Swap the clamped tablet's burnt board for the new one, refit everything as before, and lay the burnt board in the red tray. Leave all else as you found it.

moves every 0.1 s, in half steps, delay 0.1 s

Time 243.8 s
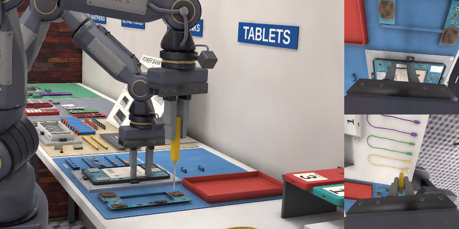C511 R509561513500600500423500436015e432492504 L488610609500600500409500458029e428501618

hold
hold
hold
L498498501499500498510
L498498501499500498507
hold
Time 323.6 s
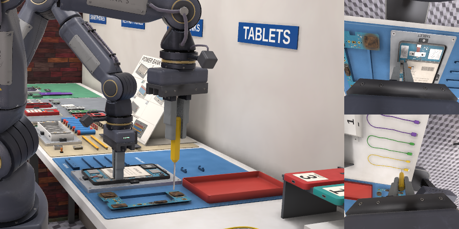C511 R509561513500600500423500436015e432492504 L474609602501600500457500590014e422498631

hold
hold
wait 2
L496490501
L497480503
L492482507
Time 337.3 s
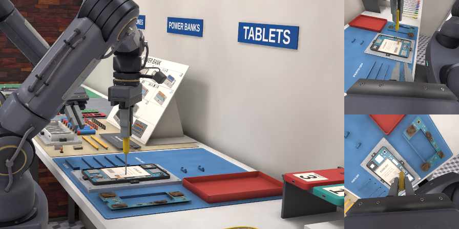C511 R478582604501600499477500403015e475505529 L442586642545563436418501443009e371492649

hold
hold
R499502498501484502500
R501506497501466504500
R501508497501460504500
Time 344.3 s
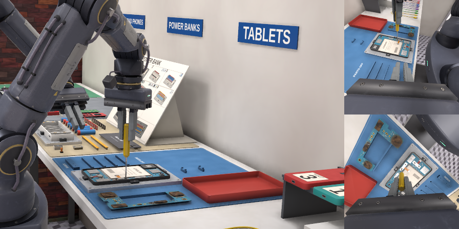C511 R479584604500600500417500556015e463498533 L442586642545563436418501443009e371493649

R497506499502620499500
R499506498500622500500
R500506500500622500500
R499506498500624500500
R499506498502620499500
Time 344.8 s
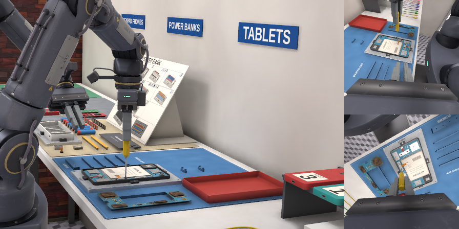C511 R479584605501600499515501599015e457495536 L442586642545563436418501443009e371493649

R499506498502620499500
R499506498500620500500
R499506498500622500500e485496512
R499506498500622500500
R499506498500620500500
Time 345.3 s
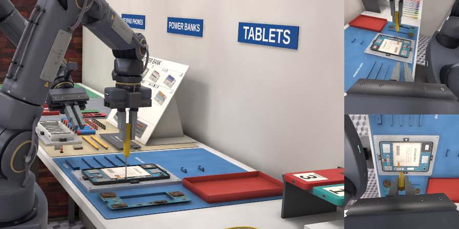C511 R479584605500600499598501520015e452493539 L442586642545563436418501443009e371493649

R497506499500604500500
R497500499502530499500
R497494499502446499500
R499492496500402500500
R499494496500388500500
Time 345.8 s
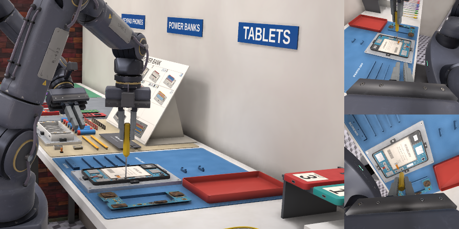C511 R479584604500600499592500540015e452493539 L442586642545563436418501443009e371493649

R497496499500384500500
R499498498500382500500
R499498498500382500500
R499500496501384502500
R497500497500384500500e524508485
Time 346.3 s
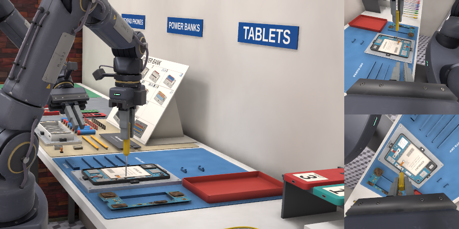C511 R479583604501600500517500599015e457495536 L442586642545563436418501443009e371493649

R497498499500382500500
R499498498500382500500
R499500498500382500500
R499500498500384500500
R499498498500382500500
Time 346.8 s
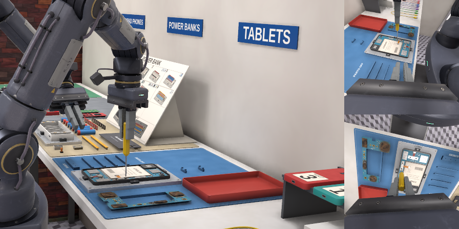C511 R479583604501600500419500559015e463497532 L442586642545563436418501443009e371493649

R499498498500382500500
R499500498500380500500
R499500498500382500500
R499498498500384500500e530518489
R497498499500384500500
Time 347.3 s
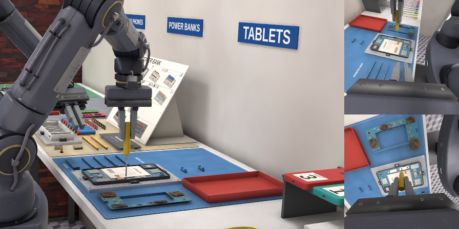C511 R479583604500600500412500452015e469501530 L442586642545563436418501443009e371492649

R499500498500392500500
R499500498500430500500
R499498498500476500500
R497498499
hold
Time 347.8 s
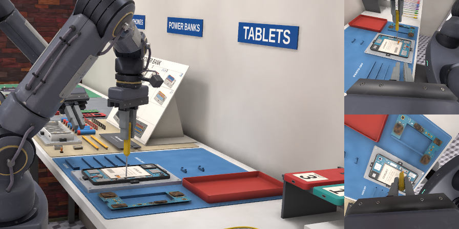C511 R479583604499600500448500415015e473503529 L442586642545563436418501443009e371492649

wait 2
R499500498502472499500
R497502499502446499500
R499502498500438500500
R499502498500440500500
R499506498500464500500
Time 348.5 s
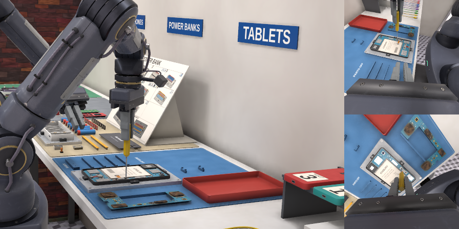C511 R479584604499600500483500401015e476506528 L442586642545563436418501443009e371492649

R497508499500494500500
R497506499500548500500
R497506499500596500500
R497506499501616502500
R497506499501618502500e479486506
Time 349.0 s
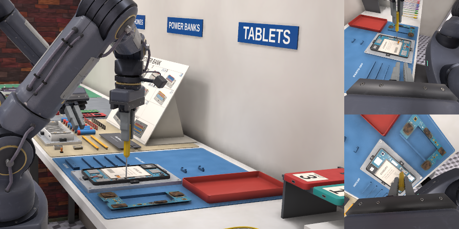C511 R479584604500600500450500414015e472503530 L442586642545563436418501443009e372492649

R497506497501620502500
R497506497501622502500
R497506497500620500500
R497506499500622500500
R497506499501622502500
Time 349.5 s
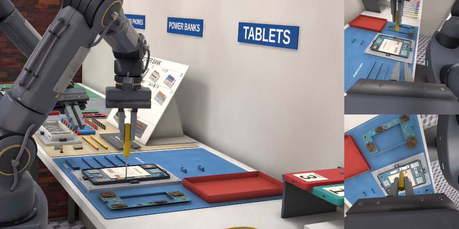C511 R479584604501600501402501518015e465498532 L442586642545563436418501443009e371493649

R499506498501620502500
R497506499501622502500
R497506499500622500500
R497506499502620499500
R497506499502622499500e486494509
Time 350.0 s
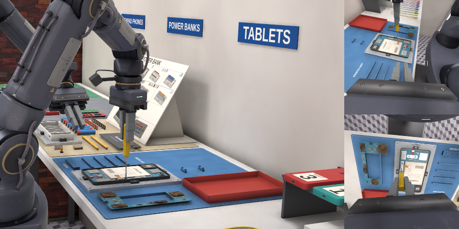C511 R479584604501600500462501592015e459495535 L442586642545563436418501443009e371493649

R497506499502622499500
R499506498501618502500
R499506498503620501500
R497506499500620500500
R498506501500622500500
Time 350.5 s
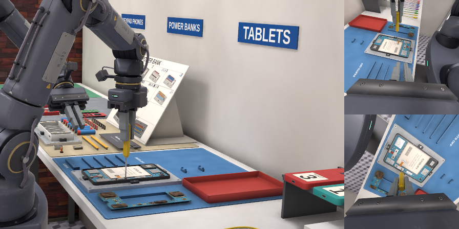C511 R479584604500600499567500575015e454494538 L442586642545563436418501443009e371493649

R499506498500620500500
R499506498502622499500
R499504498502606499500
R499500498500528500500
R497494499500446500500
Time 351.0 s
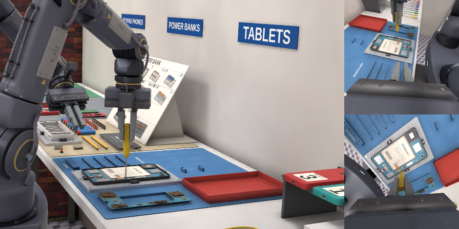C511 R479584604500600499600500491015e450492540 L442586642545563436418501443009e371493649

R499492498502402499500
R499494498502386499500
R499498498500384500500
R497498499500382500500
R497498499500382500500
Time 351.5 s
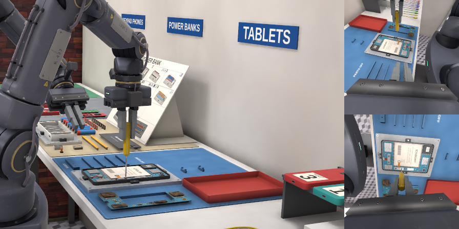C511 R479584604500600499568500573015e454494537 L442586642545563436418501443009e371493649

R499498496500382500500e524510485
R499498496500384500500
R499500498500382500500
R499500498500382500500
R499500498500384500500
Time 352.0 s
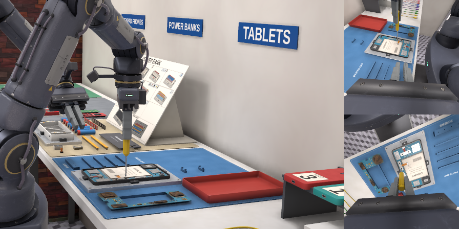C511 R479584604501600500464500593015e460496534 L442586642545563436418501443009e371493649

R499498498500380500500
R497498499500384500500
R497500499502382499500
R499500498500384500500
R499498496500382500500
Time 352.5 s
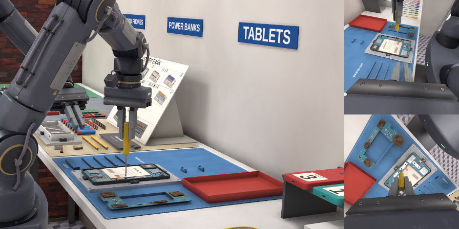C511 R479584604500600501400500498015e465499531 L442586642545563436418501443009e371493649

R499498498500382500500e530518489
R499500498500384500500
R499500498500392500500
R499498498502432499500
R497498499502476499500
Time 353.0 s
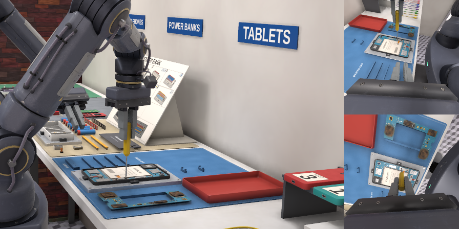C511 R479583604499600500442500418015e472503529 L442586642545563436418501443009e371493649

hold
hold
R499502498500474500500
R499504498498446501500
R499504498498438501500
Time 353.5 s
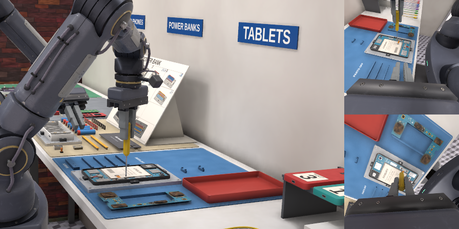C511 R479584604499600501458500409015e473504529 L442586642545563436418501443009e371493649

R499502498500442500500
R499504498502464499500
R499506498502494499500
R499504498500548500500
R499504498500594500500
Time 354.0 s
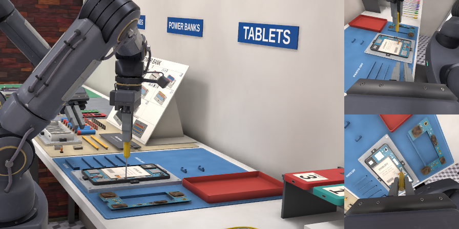C511 R479585604499600500484500401015e474505529 L442586642545563436418501443009e371493649

R497504499499614498500
R497504499499620498500
R497504499500620500500e479486508
R499504496500620500500
R499504496500620500500
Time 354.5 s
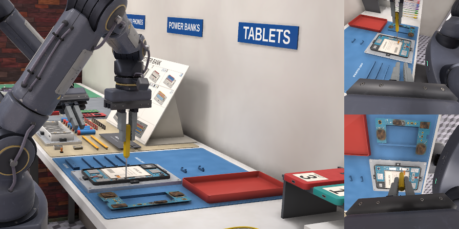C511 R479585604500600501403500476015e467500531 L442586642545563436418501443009e371493649

R499504496500620500500
R499504498500622500500
R499504498500622500500
R499504498500618500500
R497504499500620500500
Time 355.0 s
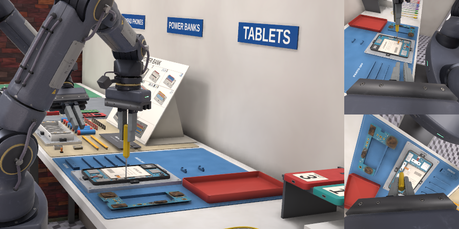C511 R479585604500600500435500576015e461496534 L442586642545563436418501443009e371493649

R497504499500622500500
R497504499500620500500
R499504498500620500500
R497504499502618499500e486494509
R497504499502620499500
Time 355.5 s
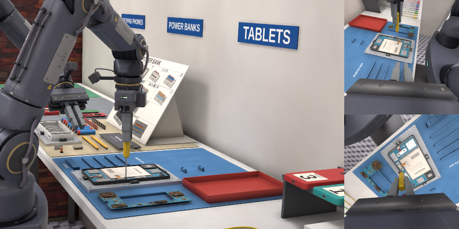C511 R479585604501600499530501595015e456494537 L442586642545563436418501443009e371493649

R499504498502620499500
R499504498500620500500
R499504498500620500500
R497504499500618500500
R497504499502604499500
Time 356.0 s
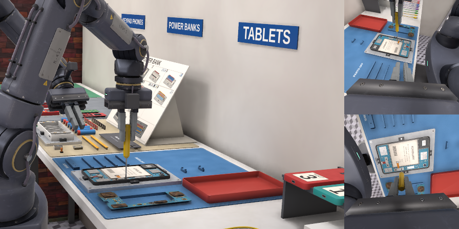C511 R479585604500600499599501516015e450492540 L442586642545563436418501443009e371492649

R497498499502530499500
R499492498500446500500
R499490498500402500500
R499494498503388501500
R497498499500384500500
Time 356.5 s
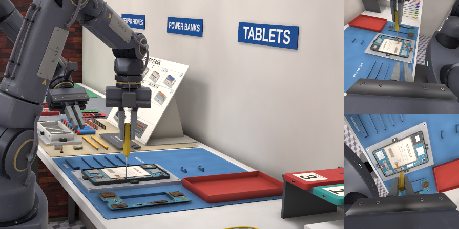C511 R479584604500600499593500537015e452493539 L442586642545563436418501443009e371492649

R497498499500384500500
R499498498500382500500
R499498496500384500500
R499500496500384500500e525510487
R499500498500384500500
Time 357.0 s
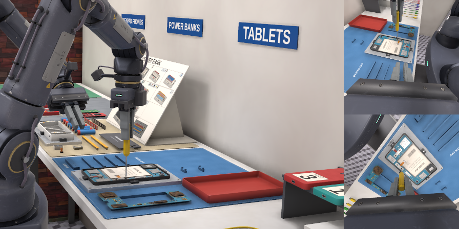C511 R479584604501600500497500600015e457495535 L442586642545563436418501443009e371492649

R499500498501384502500
R497498499501384502500
R499498498500384500500
R499498498500384500500
R499500498500382500500
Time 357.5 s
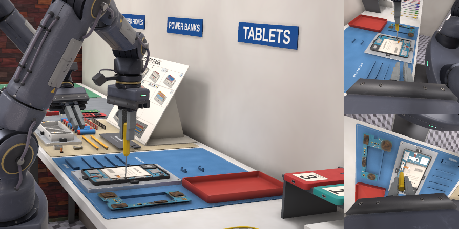C511 R479584604500600500409500542015e463497532 L442586642545563436418501443009e371492649

R497500499502384499500
R497498499502382499500
R499498498500384500500
R499500498500382500500e531520493
R499500498500390500500
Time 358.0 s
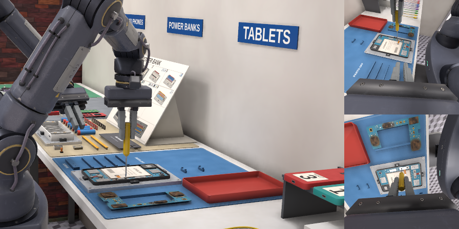C511 R479584604499600501416500446015e470501530 L442586642545563436418501443009e371492649

R499498498500432500500
R497498499
R499498498500496500500
hold
R499500498
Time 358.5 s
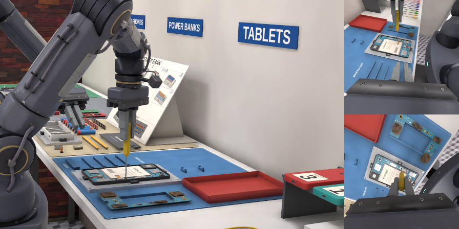C511 R479584604499600500445499416015e472503530 L442586642545563436418501443009e371492649

hold
hold
R497502497502454499500
R497504497502414499500
R499506498500436500500
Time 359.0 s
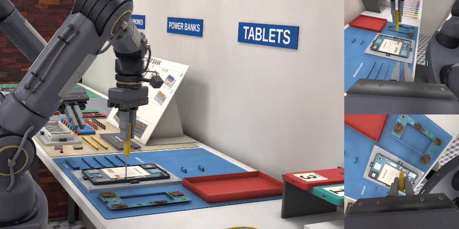C511 R479584604499600500466500406015e474504529 L442586642545563436418501443009e371493649

R499508498500486500500
R497506499500546500500
R497508499499594498500
R497508499500614500500
R499508498502618499500
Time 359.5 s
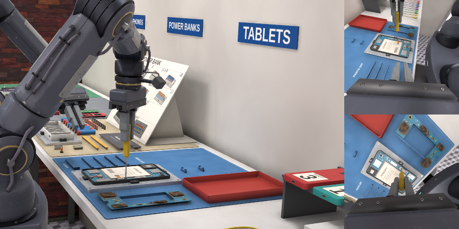C511 R479585604499600500441500419015e470502530 L442586642545563436418501443009e372492649

R499508498500616500500
R499508498500618500500
R499508496500618500500e481490507
R499508496500620500500e483490506
R499508498500620500500
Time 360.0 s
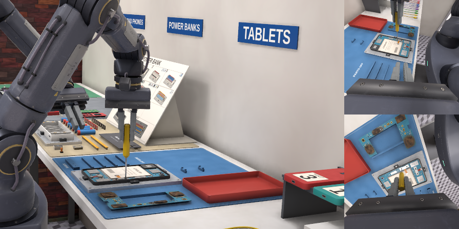C511 R479585604500600501401500515015e464498532 L442586642545563436418501443009e371493649

R499508498500618500500
R499508498500618500500
R499508498500620500500
R499508498500618500500
R499508496500618500500
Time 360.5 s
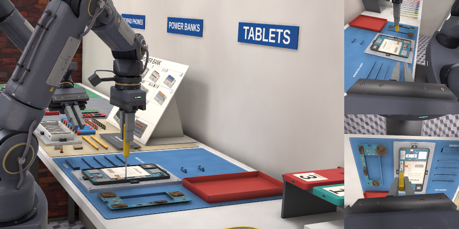C511 R479585604501600500467500594015e458495535 L442586642545563436418501443009e371492649

R499508496500620500500
R497508497500618500500
R497508497500620500500
R497508499500618500500
R499508498501620502500
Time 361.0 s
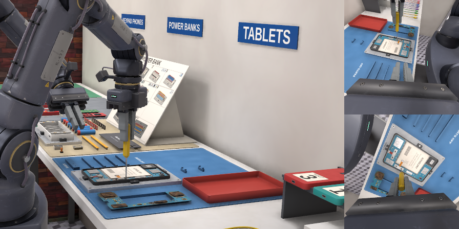C511 R479585604501600499569500573015e452493539 L442586642545563436418501443009e371492649

R499508498501620502500e487498511
R497508499502620499500e486498509
R497506499502604499500
R497500499500528500500
R497494499500446500500
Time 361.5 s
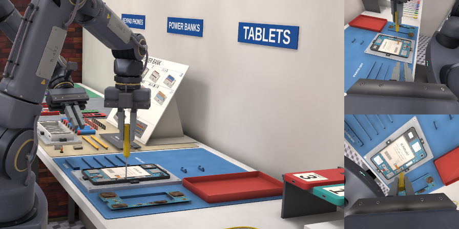C511 R479585604500600499599500484015e449492541 L442586642545563436418501443009e371493649

R499492498502402499500
R499494498501386502500
R499498498500384500500
R499498498500382500500
R497498497500380500500
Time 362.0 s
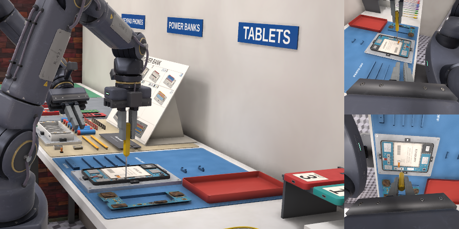C511 R479584604501600499561500579015e454494537 L442586642545563436418501443009e371493649

R497498499500382500500
R499500498500384500500
R499500498500384500500
R499500496500384500500
R499498498500382500500
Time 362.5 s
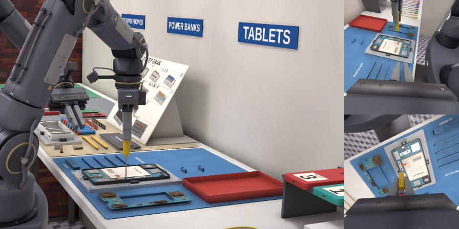C511 R479584604501600500466500594015e459495534 L442586642545563436418501443009e371493649

R497498499500380500500
R497500499500380500500
R499500496500382500500e528514490
R499500498500384500500
R499500498500384500500
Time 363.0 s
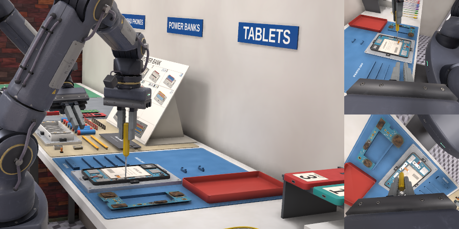C511 R479584604500600501400500499015e465499531 L442586642545563436418501443009e371493649

R499498498500384500500
R499498498500382500500
R499500498502390499500
R499498498502432499500
hold
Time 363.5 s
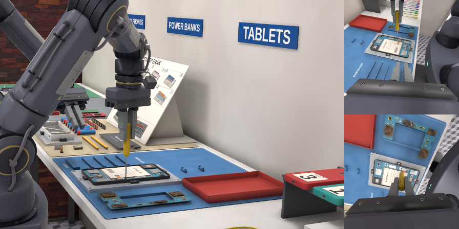C511 R479584604499600501441500419015e470502529 L442586642545563436418501443009e371493649

hold
R497500499500500500500
hold
hold
R497500499500472500500
R499500498500446500500
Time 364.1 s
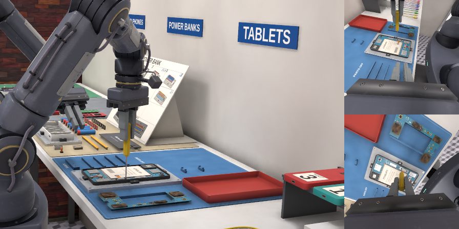C511 R479584604499600501451500413015e471502529 L442586642545563436418501443009e371493649

R499502498500436500500
R499504498500442500500
R499506498500464500500
R499508498500494500500
R499510498500546500500e497498503
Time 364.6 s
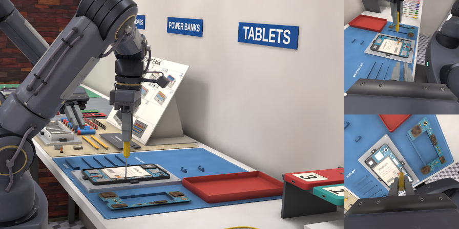C511 R479585604499600500488500401015e474504529 L442586642545563436418501443009e371492649

R499510498500594500500e485490506
R499510498500614500500e477484508
R497510499499620498500e476484509
R497510499499618498500
R499510496500618500500
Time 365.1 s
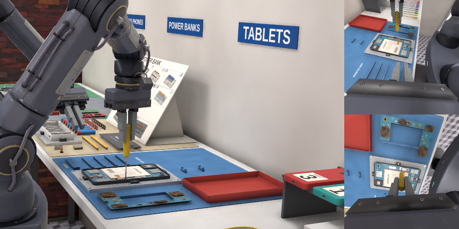C511 R479585605500600500411500455015e468500531 L442586642545563436418501443009e371493649

R499510496503618501500
R499510496500618500500
R499510496500620500500
R499508496500606500500
R499502496500548500500
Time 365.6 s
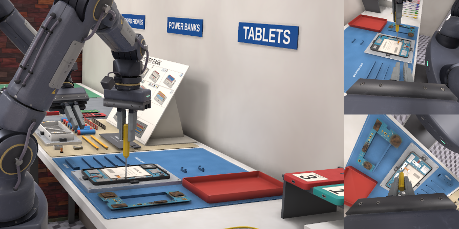C511 R479585604501600501416500555015e462497533 L442586642545563436418501443009e371493649

R499494498500488500500
R499492498500476500500
hold
hold
hold
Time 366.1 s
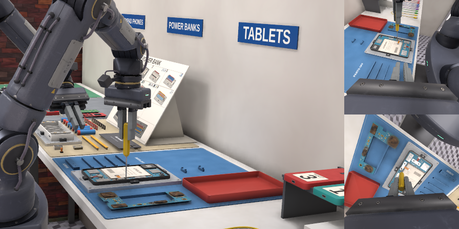C511 R479584604501600501412500548015e462497533 L442586642545563436418501443009e371493649

R499496498500456500500
R499492498500412500500
R499492498500400500500
R499496498500396500500
R499500498500396500500
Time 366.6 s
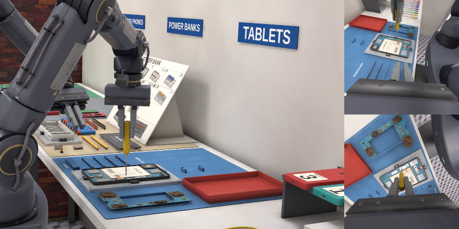C511 R479583604500600501402500479015e465499531 L442586642545563436418501443009e371493649

R499502498500396500500e530516493
R499504498500398500500
R499506498500404500500
R497502499500440500500
hold
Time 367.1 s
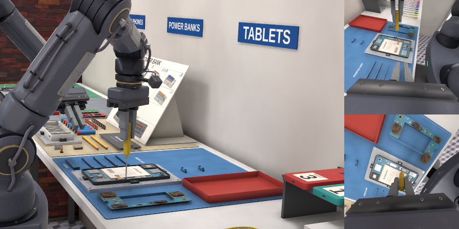C511 R479584604499600500452500412015e471502529 L442586642545563436418501443009e371492649

hold
R499500498
hold
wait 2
R499500498500472500500
R499502498499444498500
